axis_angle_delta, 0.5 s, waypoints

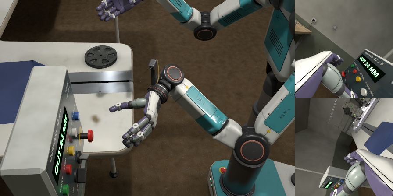R 603 -86 470, 17 98 14, 94 -12 -31, 93, tips 15 -10 122, 21 103 119, 4 105 123, -13 105 119, -28 101 98. L 588 301 339, 93 32 -15, 32 -95 -5, 93, tips 15 10 122, 21 -103 119, 4 -105 123, -13 -106 119, -28 -101 99. Camera 534 831 984, -3 -69 -72, -100 4 -1

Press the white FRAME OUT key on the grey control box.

done
